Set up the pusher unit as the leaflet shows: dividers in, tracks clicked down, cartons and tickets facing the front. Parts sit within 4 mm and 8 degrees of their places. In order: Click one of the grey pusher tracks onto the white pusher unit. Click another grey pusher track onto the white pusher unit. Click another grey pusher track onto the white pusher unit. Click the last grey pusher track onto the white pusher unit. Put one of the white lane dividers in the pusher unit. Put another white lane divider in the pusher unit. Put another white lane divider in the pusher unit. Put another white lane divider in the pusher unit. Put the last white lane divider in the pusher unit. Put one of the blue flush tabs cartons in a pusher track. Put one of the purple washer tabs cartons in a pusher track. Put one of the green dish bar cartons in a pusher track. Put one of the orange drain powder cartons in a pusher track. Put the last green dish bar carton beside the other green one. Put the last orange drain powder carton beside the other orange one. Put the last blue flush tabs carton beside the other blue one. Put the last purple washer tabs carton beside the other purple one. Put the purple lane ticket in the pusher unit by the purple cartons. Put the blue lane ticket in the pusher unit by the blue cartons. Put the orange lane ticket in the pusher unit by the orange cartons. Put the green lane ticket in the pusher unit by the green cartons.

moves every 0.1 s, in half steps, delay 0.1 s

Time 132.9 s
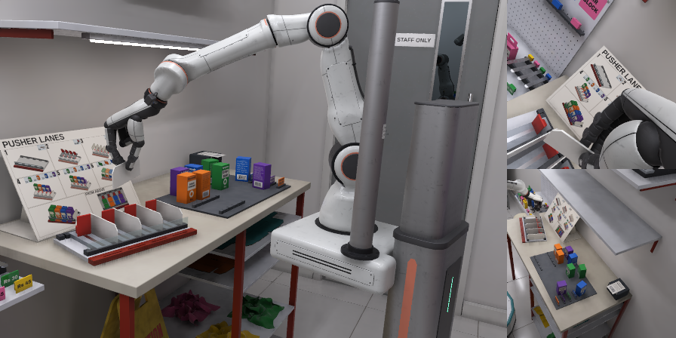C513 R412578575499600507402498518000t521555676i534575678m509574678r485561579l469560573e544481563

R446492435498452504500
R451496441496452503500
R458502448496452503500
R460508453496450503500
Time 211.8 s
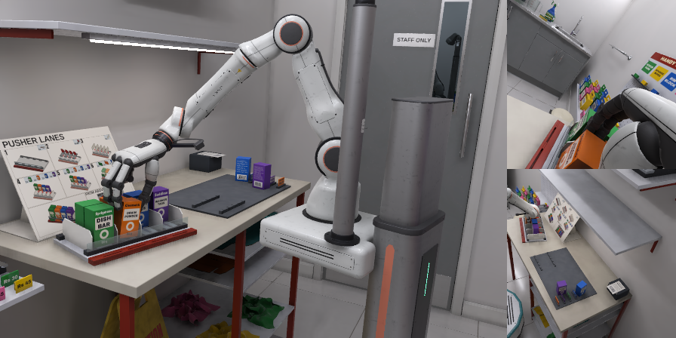C513 R419603561481596477437470428054t522528677i534603678m509603678r486561580l469559573e526485588

Rt500498500i500502500m500502500
R504496502t500498500i500503500m500503500
R504494500t500497500i500503500m500503500
R504490500t500493500i500508500m500508500r500497504l501498503
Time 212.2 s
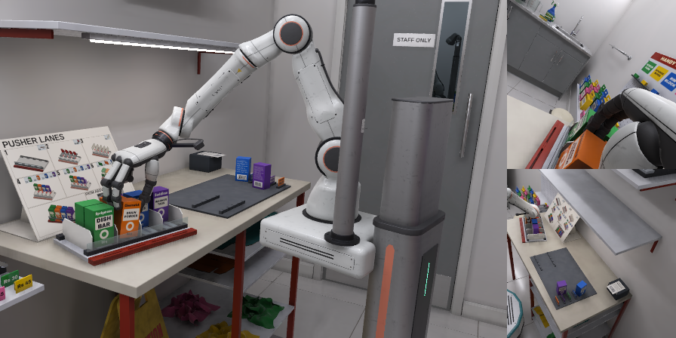C513 R419603561481596477437470428060t521525677i534606678m509606678r486561580l469559573e526485588

R502486500t500495500r501496505l501496505
R502480500r500499507l501497508
R502474500r500499505l500499505
R504464500l501500503
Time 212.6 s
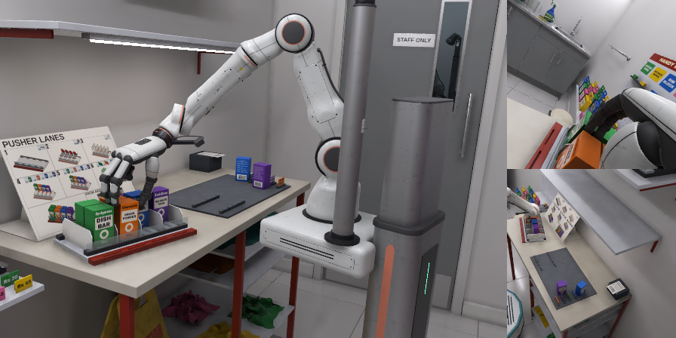C513 R419600561481596477437470428072t521520677i534613678m509613678r486558585l469556577e528484588

R504454502r500500503l501500502
R508454515502504498500r500500503l501500502
R516460532502510498500r500500503l500500503
R530468566502516498500r500500503
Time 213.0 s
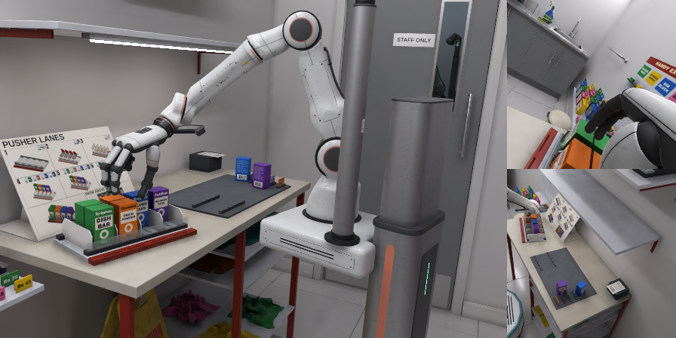C513 R420592562481596479436471429073t521519677i534613678m509613678r486558589l470555581e533482587

R542476596502518496500r500500503l500500502
R548486615503518494500
R551494621505518495500r500499502l501500501
R553498627505518495500
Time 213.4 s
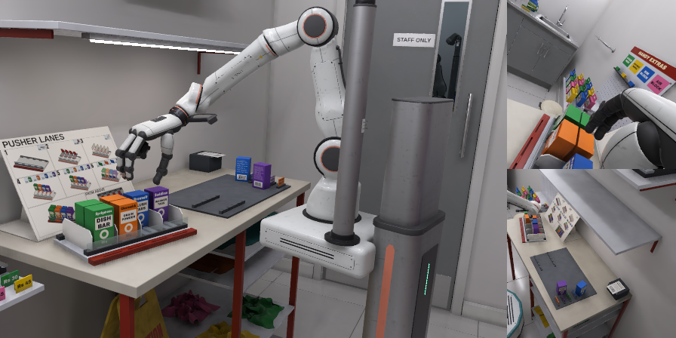C513 R427587581480596482427473437073t521519677i534613678m509613678r486558593l469555584e543479588

R555502624505518493500
R553504625505518493500
R551504623505520493500
R551504623505520493500
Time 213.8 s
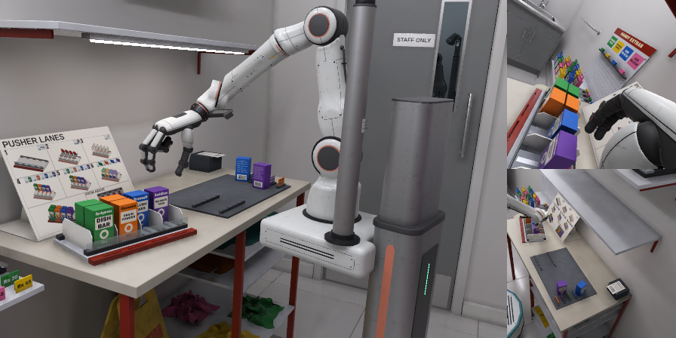C513 R438587608481597487418477447073t521519677i534613678m509613678r486557594l470555584e548478590

R555504626505520493500
R553506625505522493500
R553506625505524493500
R553504625505522491500
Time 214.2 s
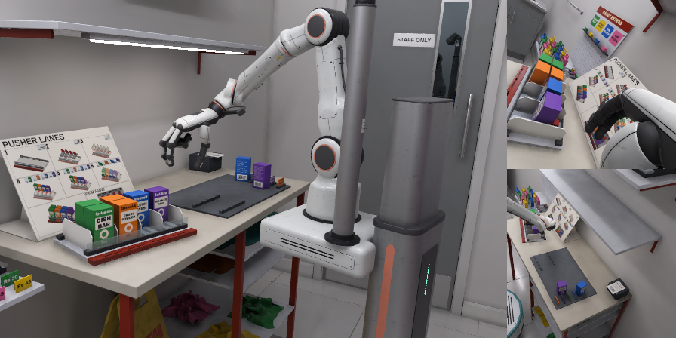C513 R449588635483598492410481461073t521519677i534613678m509613678r486557594l470555585e549479595

R551502623503522490500
R551502625503524492500
R551504625505522493500
R553504627505522493500
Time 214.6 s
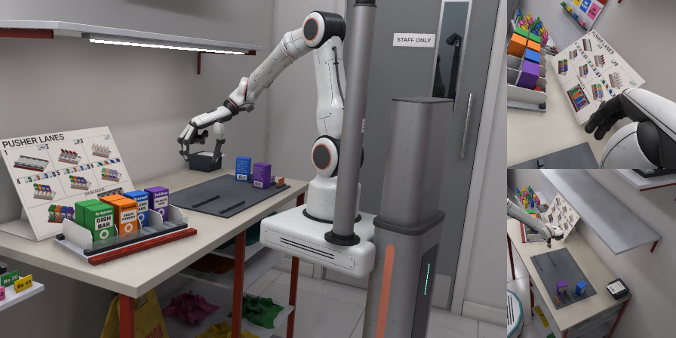C513 R461589665488599495403487478073t521519677i534613678m509613678r486557594l470555585e548481605

R553504627503522492500
R551506623503520492500
R553506625503518492500
R551506625503518494500
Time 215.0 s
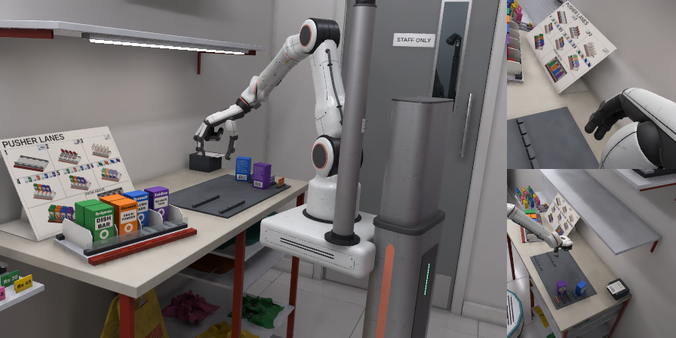C513 R470590689492600497401492492073t521519677i534613678m509613678r486557594l470555585e547485614

R553506627503518494500
R551506621503516494500
R551506623503516494500
R551510623503516494500
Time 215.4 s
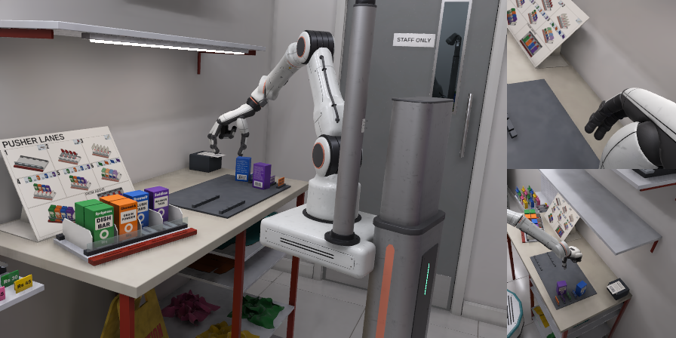C513 R482591720496600498400496506073t521519677i534613678m509613678r486557594l470555585e547496634

R549512621502516496500
R545514608504514497500
R539518594504512497500
R526520566502508496500
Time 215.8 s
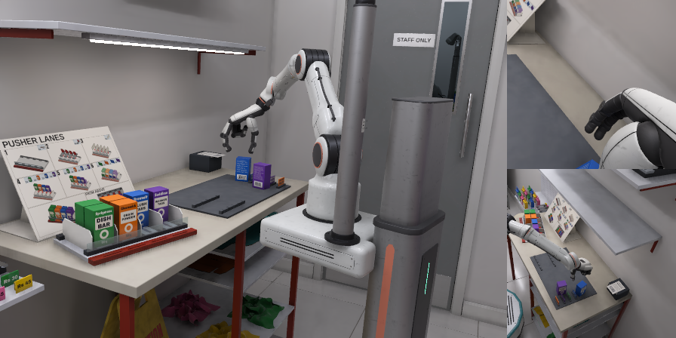C513 R491593742499600498401499515073t521519677i534613678m509613678r486557594l470555585e548506646

R515518538502504498500
R504510515
hold
R498498498
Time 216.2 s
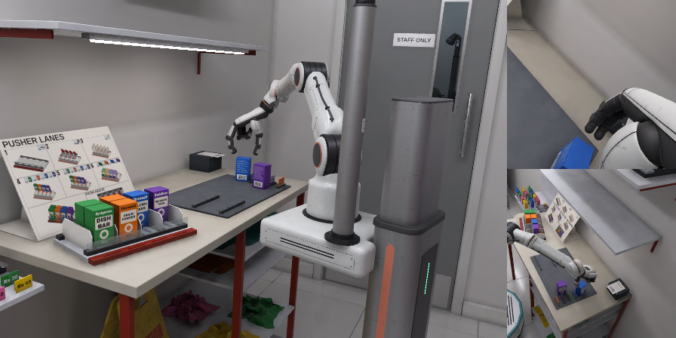C513 R495597753500600498402501519073t521519677i534613678m509613678r486557594l470555585e549515653

hold
hold
hold
R499498496
hold
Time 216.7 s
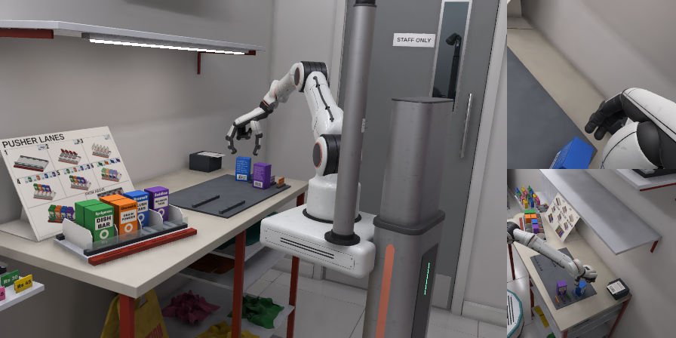C513 R495597753500600499402501519073t521519677i534613678m509613678r486557594l470555585e548514652

hold
R500498496
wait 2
R499510496
R499522494502500500500
R499534494
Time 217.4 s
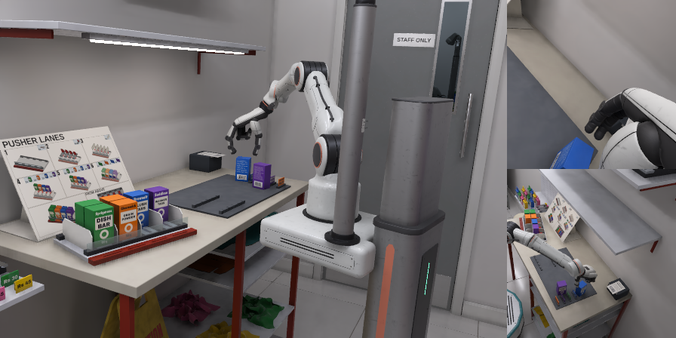C513 R495598752500600499402500519073t521519677i534613678m509613678r486557594l470555585e548514652

R500534496
R500530496
R500520498
R500508498
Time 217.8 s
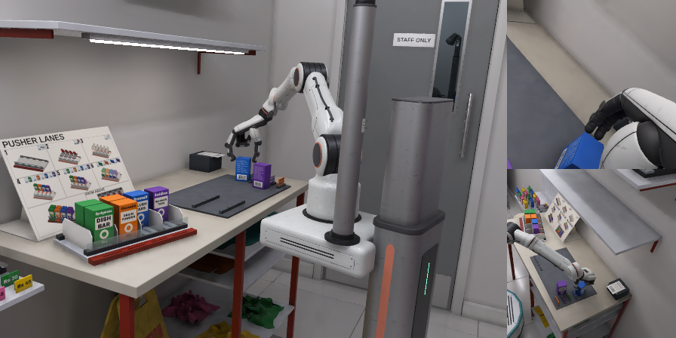C513 R495606752500600499402500519073t521519677i534613678m509613678r486557594l470555585e548515653

hold
hold
hold
Rt500505500i500495500m500494500
hold
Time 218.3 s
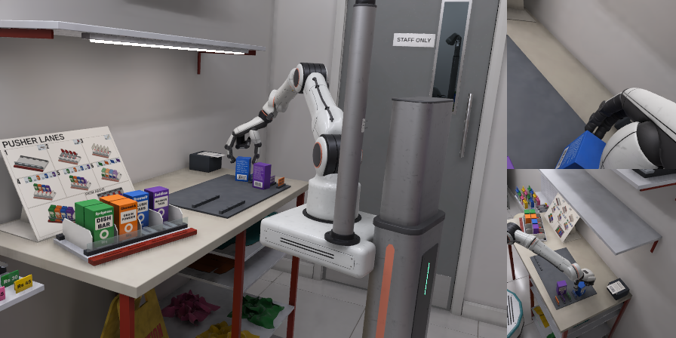C513 R495607752500600500402500519073t521519677i534613678m509613678r486557594l470555585e548515653

Rt500505500i500495500m500494500
Rt500505500i500495500m500494500
Ri500495500m500494500
Rt500504500i500495500m500494500
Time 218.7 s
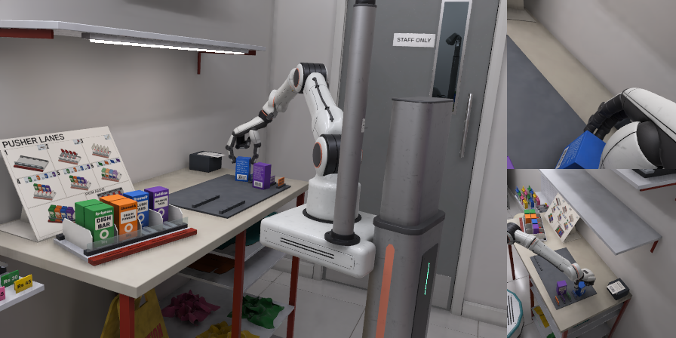C513 R495607752500600500402500519059t522526677i534606678m509605678r486557594l470555585e548515653

Rt500505500i500495500m500499500
Rt500500499i500495500m500500499
Rt500503499i500499500m500497499r500500499
Rt500507498i499498499m500494498r500501497l500500498
Rt501512499i499497499m500493499r500500496l501500496
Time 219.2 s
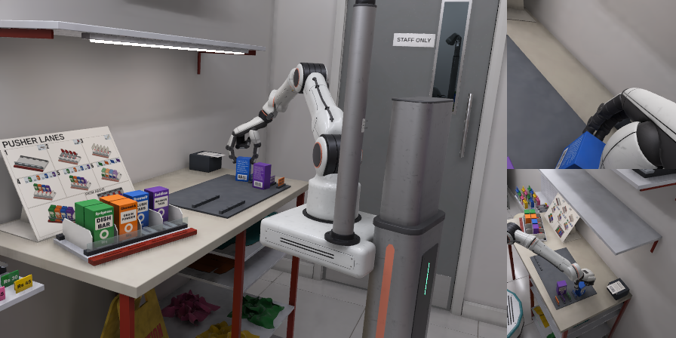C513 R495607752500600500402500519056t521526677i534602678m509603678r486557594l470555585e548515653

Rr500500496
R500490496i500496500r500500496l501501496
R500478496i500496499r500500496l501501496
R500462498r500500496
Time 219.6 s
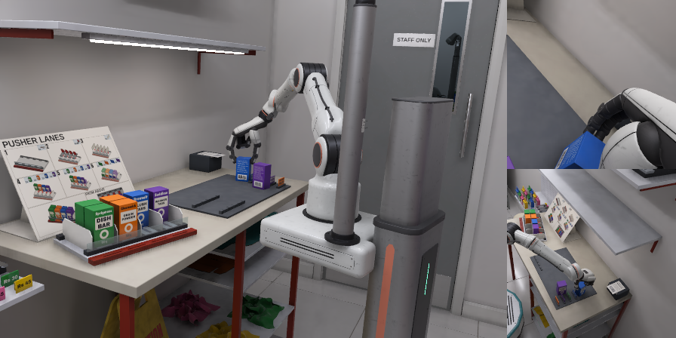C513 R495607752500600500402500519053t522528677i533603678m509602678r486557589l470556580e548515653

R500448498t500510498r499501496l500501497
R499438496r499501496l500501497
R497434492
R489430472500508498500m499494498r500501496l500501497
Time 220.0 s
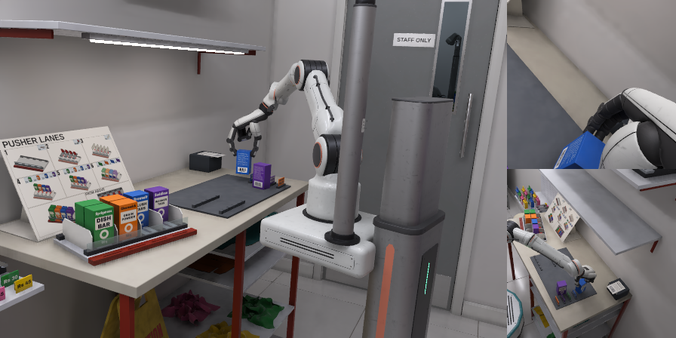C513 R495597752500600500402500519053t522528677i534602678m509602678r486558584l470557576e548512651

R479426445499518496500
R468422417499528496500
R462430403497532496500r499502499l500501499
R461442396497534494500
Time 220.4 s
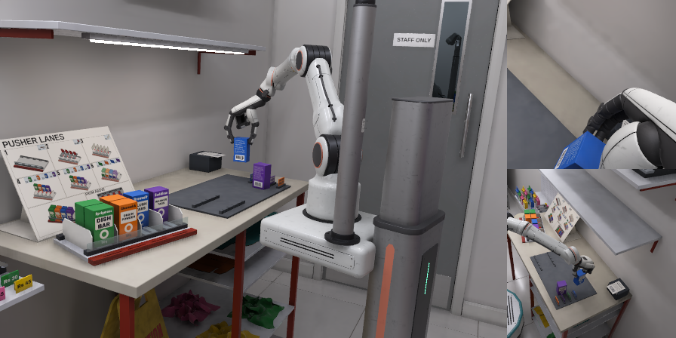C513 R491582741502600499405502531053t522528676i534602678m509602678r486558581l469558573e548499638

R460448388497534494500
R458452382497534494500r500502499
R459460380497534496500
R458468382497532496500
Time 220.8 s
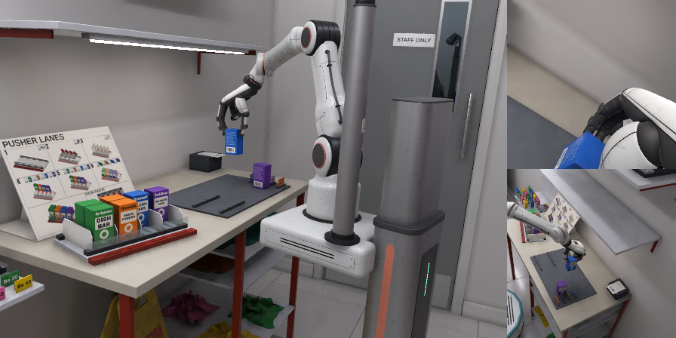C513 R482571717505600496417506555053t522528676i534602678m509602678r485560580l469559573e549484613

R462474384497530496500
R464478387497530496500
R465484389497528496500
R465488391497528496500
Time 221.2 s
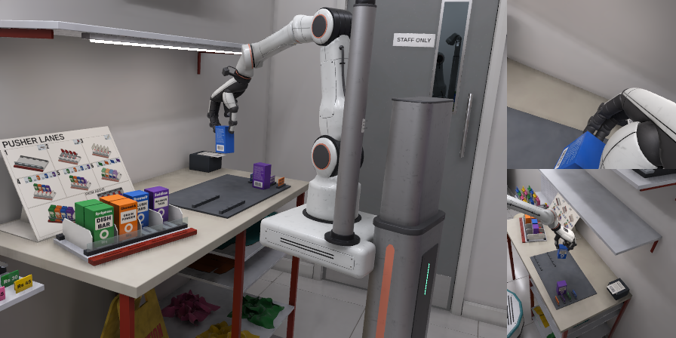C513 R475566693507600494433509573053t522528676i534602678m509602678r486561580l469559572e554478593

R464490387497530496500
R464492383497530496500
R463496376497532496500
R463498373497534496500
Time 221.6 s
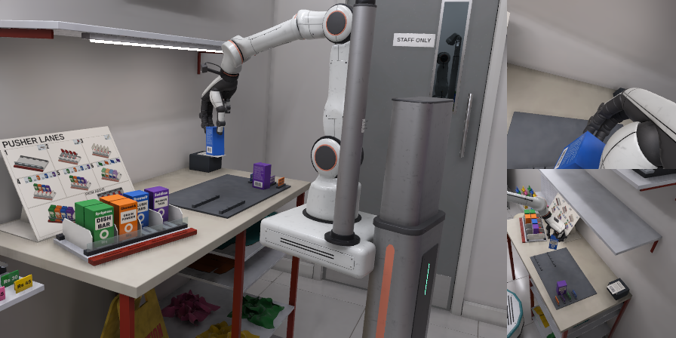C513 R467564668508599492451510586053t522528676i534602678m509602678r486561580l469559572e561477582

R463500373496534498500
R463502373496534498500
R465506373494536497500
R465508373494536497500
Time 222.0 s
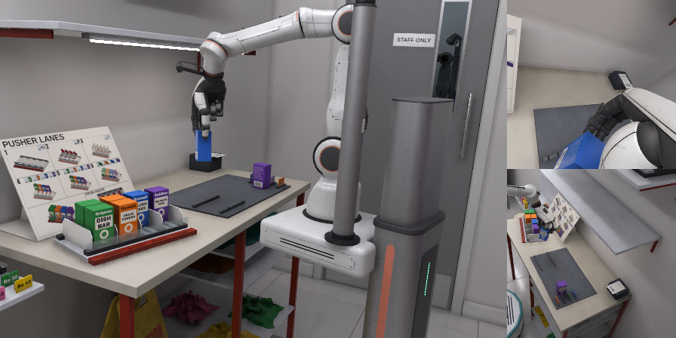C513 R459564637506599491478510597053t522528676i534602678m509602678r486561580l469559572e563477581

R466510369494538497500
R466510369494542497500
R468512369496544500500
R470516371496548501500
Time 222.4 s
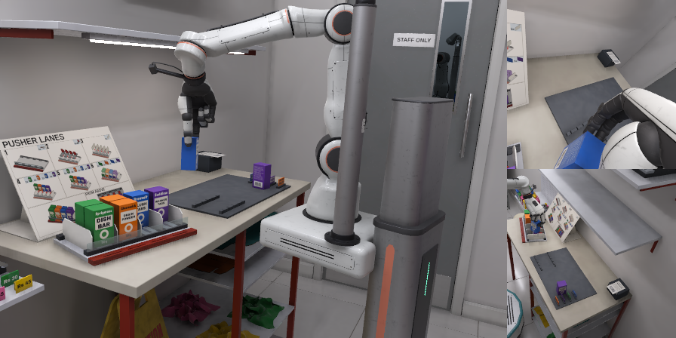C513 R453566613503599490504510599053t522528676i534602678m509602678r486561580l469559572e556477582

R470522371494552501500
R466532383494554501500
R462546401496554503500
R459556428496546503500
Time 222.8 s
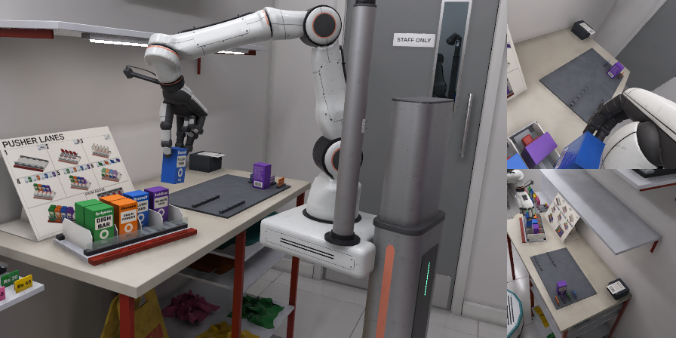C513 R445572583495599491545511589053t522528676i534602678m509602678r486561580l469559572e534482576

R454564452494536503500
R453562472494526501500
R465546488494514501500
R480528498496506501500
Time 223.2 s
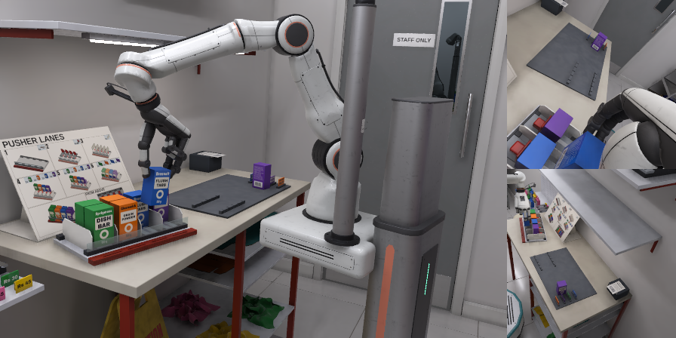C513 R435585574491599492565512575053t522528676i534602678m509602678r486561580l469559572e519488572

R492510501t499510499m500494498
R498502500
hold
hold
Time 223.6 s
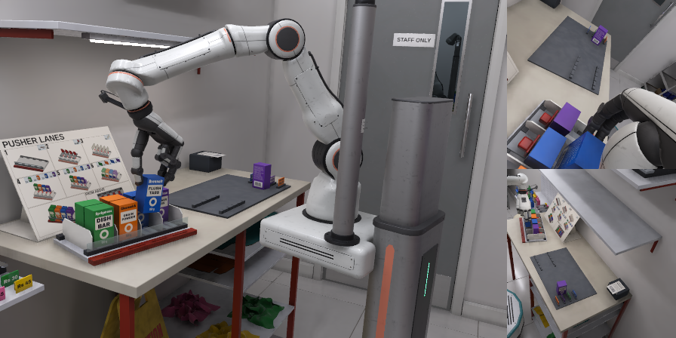C513 R433587573490599491566513574053t521527677i534602678m509602678r486561580l469559572e518489572

hold
hold
R504498502
R505498505
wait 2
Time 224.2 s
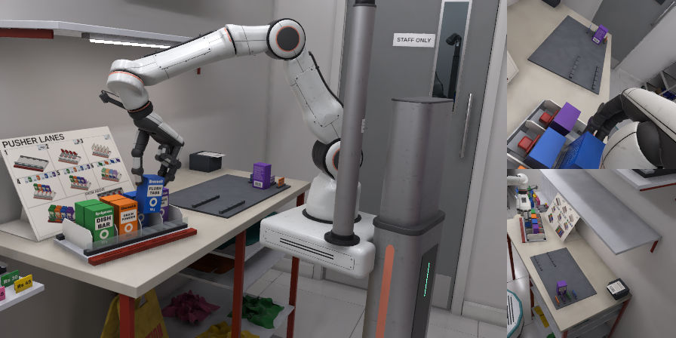C513 R433587574490599491566514574053t521527677i534602678m509602678r486561580l469559572e518489572

hold
R497520508498500498500
R494544515497498496500
R494558513
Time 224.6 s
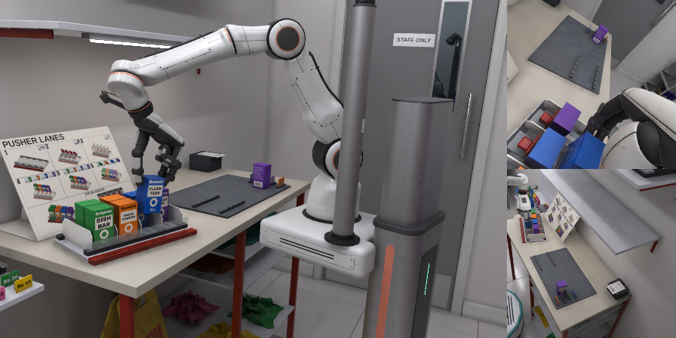C513 R433589574491599490566514574053t521527677i534602678m509602678r486561580l469559572e517490572

R499554506
R502538500
R504522500
R502506500
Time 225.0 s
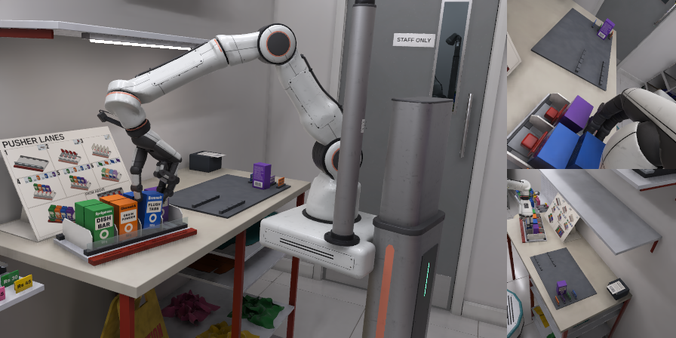C513 R432601576493599489565513575053t521527677i534602678m509602678r486561580l469559572e512493572

R502500500
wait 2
Rt500505499i500498500m500497499
R502498500t500501500i500500501m500499500
Rt500499500i500501500m500501500
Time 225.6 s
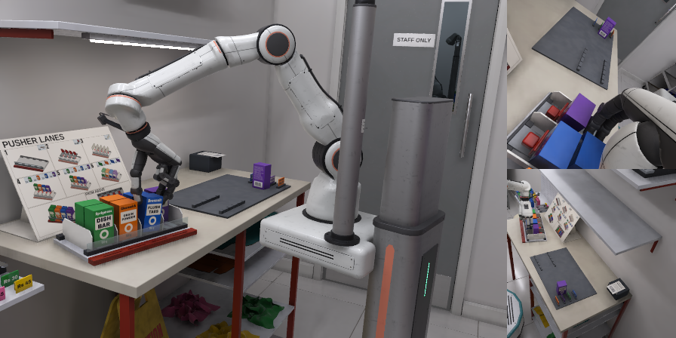C513 R432602576492599489565513575053t521527677i534602678m509602678r486561580l469559572e512493572

R504498500t500499500i500502500m500502500
R504496502t500498500i500503499m500503500
R504494502t500498500i500503500m500503500
R502492500t500492500i500508500m500509500r500497504l501498503
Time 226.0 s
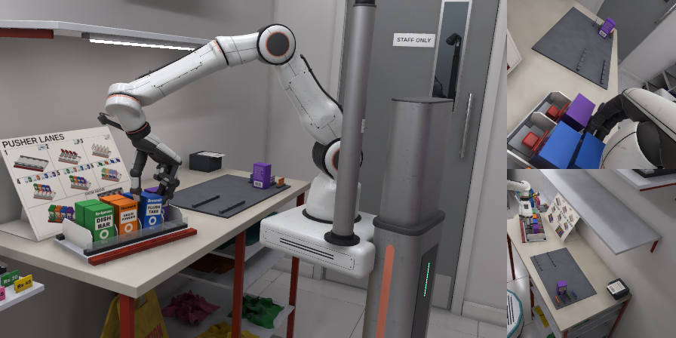C513 R432602576492599489565513575058t521525677i534604678m509604678r486561580l469559572e512493572

R502488500t500494500r500495505l501496505
R502480500t500496500i500506500r500499507l501497508
R504474500t501500500m500502500r500499505l500499504
R502464500l501500503
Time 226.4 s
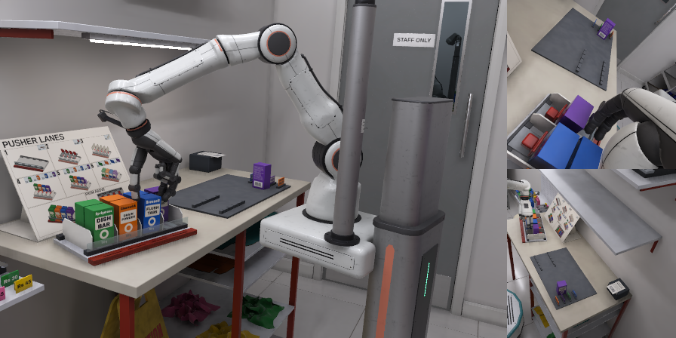C513 R432598576492599489565513575073t521518677i534612678m509613678r486558586l469556579e514492573

R502454502r500500503l501500502
R505446507500494500500t500501500r500500503
R514444518500486500500r500500503l500500503
R529450544500474498500r500500503
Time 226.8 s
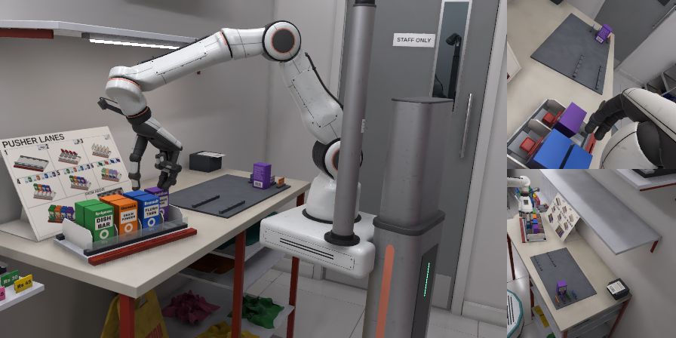C513 R432589577492599489563514577073t521519677i534613678m509613678r486558590l470556581e519489574

R543460572500462498500r500500503l500500503
R556472598498456498500r500500503l501500502
R565478613500452498500
R568482617502452500500
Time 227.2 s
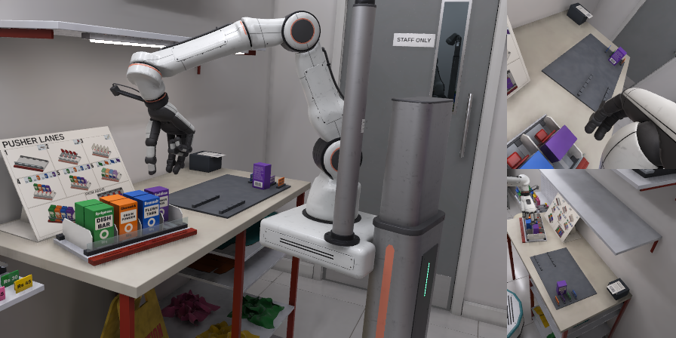C513 R440582590497599486542514589072t521519677i534613678m509613678r486557593l469555584e531483578

R568484619502452500500
R566484617504454500500
R566484621506454503500
R568486621506456503500
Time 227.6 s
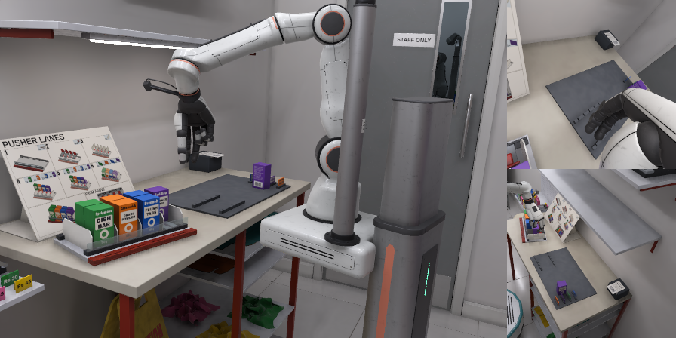C513 R454579616502599485508515599072t521519677i534613678m509613678r486557594l470555585e553477582

R566490619506460503500
R566494619507464505500
R567498623507464505500
R566502619507468505500
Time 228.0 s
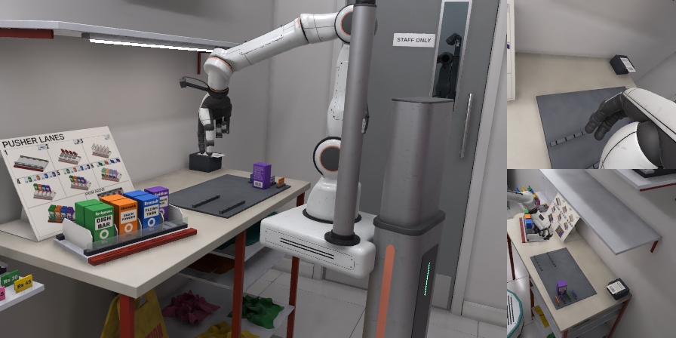C513 R468577642504599487476513596072t521519677i534613678m509613678r486557594l470555585e568477579

R566506619509470505500
R563510609510476503500
R558514602508480503500
R553514595506482503500
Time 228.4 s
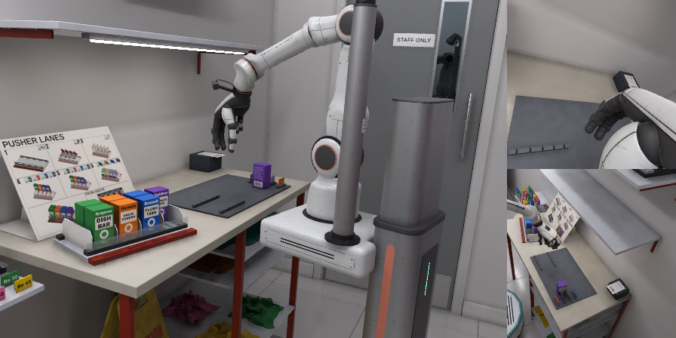C513 R481578667504600491453510588072t521519677i534613678m509613678r486557594l470555585e567477577

R551516589506482503500
R550518587506484503500
R550520587506484503500
R553522589506484503500
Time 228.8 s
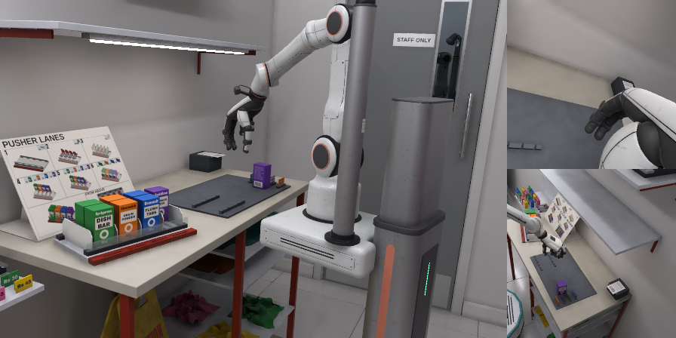C513 R491582686503600494441507580072t521519677i534613678m509613678r486557594l470555585e561477584

R555524590506484503500
R558530598506482503500
R564536603506480503500
R559540592504480502500
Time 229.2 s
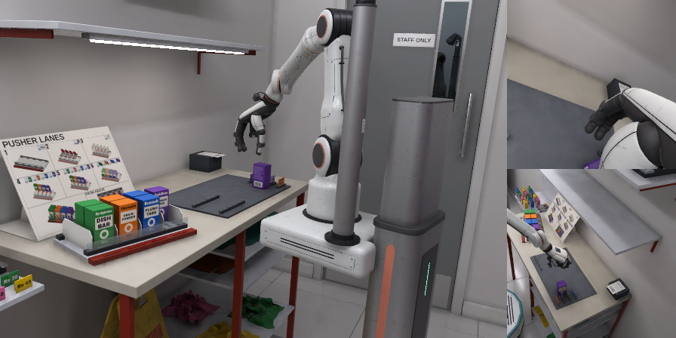C513 R503587706502600497430504572072t521519677i534613678m509613678r486557594l470555585e557479599

R554540581504480502500
R538534553504484502500
R523526525504490500500
R507512505
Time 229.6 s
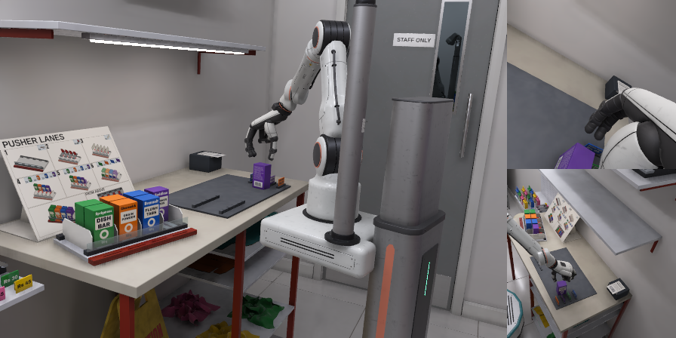C513 R513596724500600498421501561072t521519677i534613678m509613678r486557594l470555585e557485618

R502502498502500500500
hold
R500498498
hold
